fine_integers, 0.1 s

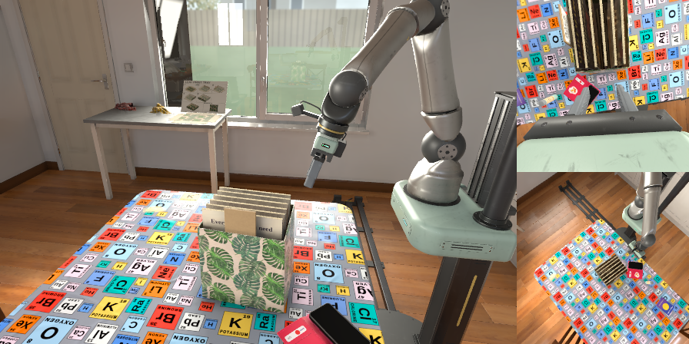R 435 259 371, 28 -3 -96, -10 -100 0, 50. Base. Camera 462 964 691, 13 -90 -40, -99 -15 0
43499,25887,37114,30936,-1535,4402,4990,0,0,0

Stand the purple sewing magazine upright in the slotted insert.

done
